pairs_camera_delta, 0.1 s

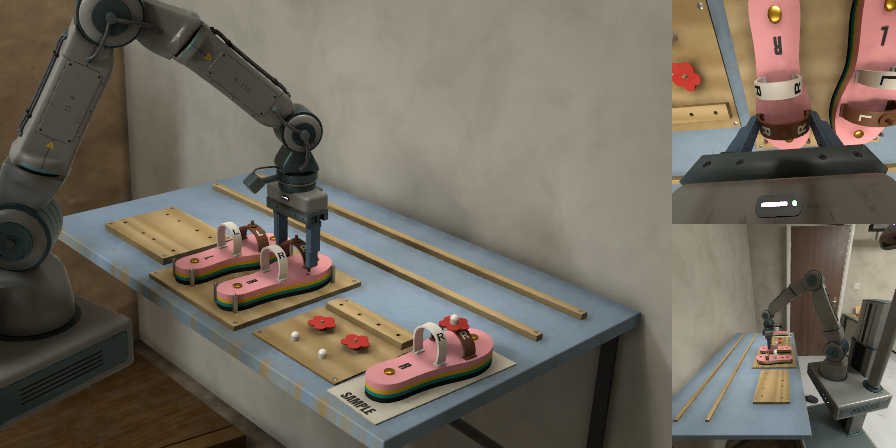R -69 50 1645, -2 93 37, -66 -29 69, 72. Base. Camera 719, 3 -93 -37

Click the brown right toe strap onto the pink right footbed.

position x=-1 y=+7 z=+2 rotation rx=+0.3 ry=-0.1 rz=-0.2 grip=-15 | base forward=+0 left=+0 turn_left=+0.0
